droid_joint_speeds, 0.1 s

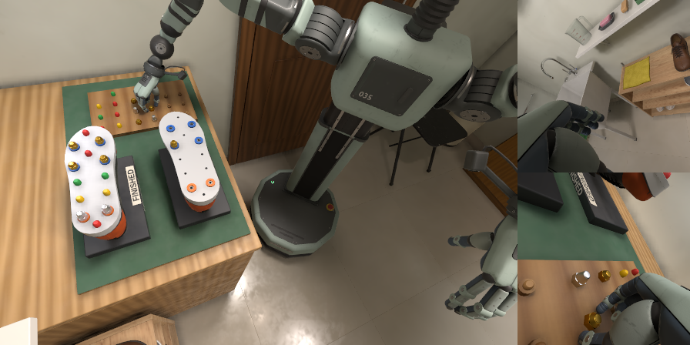R joints 145 68 -69 81 -48 -5 -50, 241 -663 38, 0 0 -100, 97 -26 0, 15, tips 13 20 105, 13 59 105, 5 37 62, -8 34 55. L joints 150 21 49 97 55 -18 -17, 545 135 380, 0 0 -100, -100 0 0, 81, tips 13 10 103, 18 -89 104, 3 -89 105, -11 -90 102. Torso joints 810. Base. Camera 750 -158 737, -53 -8 -84, -38 91 15

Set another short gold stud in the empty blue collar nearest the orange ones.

[0.00, 0.00, 0.00, 0.00, 0.00, 0.00, 0.00, 0.91, 0.000, 0.015, 0.000, 0.000, -0.020, 0.000, 0.000, 0.000, 0.000, 0.000, 0.000, 0.000, 0.00, 0.00, 0.00, 0.00, 0.00, 0.00, 0.00, 0.00, 0.000, 0.000, 0.000, 0.000, 0.000, 0.000, 0.000, 0.000, 0.000, 0.000, 0.000, 0.000, 0.000, 0.000, 0.000, 0.00]
